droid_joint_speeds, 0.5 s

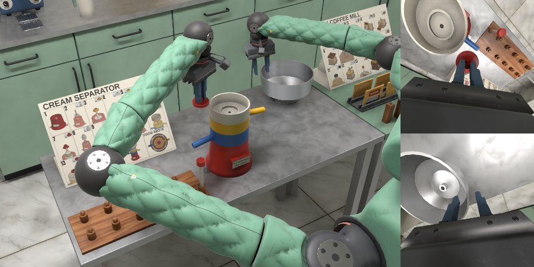R joints 106 27 -104 63 -79 95 -130, 990 -229 151, -3 -11 -99, 27 96 -12, 38. L joints 111 44 -86 103 -72 104 -95, 732 193 299, 0 0 -100, -41 91 0, 13. Torso joints 462. Base. Camera -320 736 1046, 71 -36 -60, -48 -88 -3

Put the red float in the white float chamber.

[0.00, 0.00, 0.00, 0.00, 0.00, 0.00, 0.00, 0.66, 0.06, -0.23, -0.08, 0.03, 0.08, -0.13, 0.23, 1.00, -0.001, 0.000, 0.000, 0.000]
